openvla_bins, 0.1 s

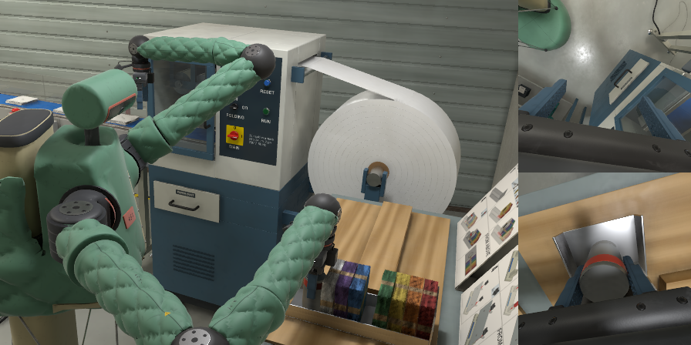R 139 284 1331, -4 92 38, 36 -34 87, 55. L -448 -271 2062, -4 92 38, -3 -38 92, 110. Base. Camera 837, 4 -92 -38

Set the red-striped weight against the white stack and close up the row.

133 129 126 128 128 128 104 128 128 128 128 128 128 255 128 128 128
